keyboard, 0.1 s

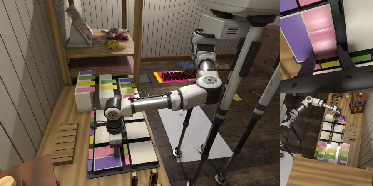R -82 613 477, 0 100 0, -19 0 98, 50. Base. Camera 659, 2 55 83, 100 -4 0

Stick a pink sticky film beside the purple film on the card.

> z12
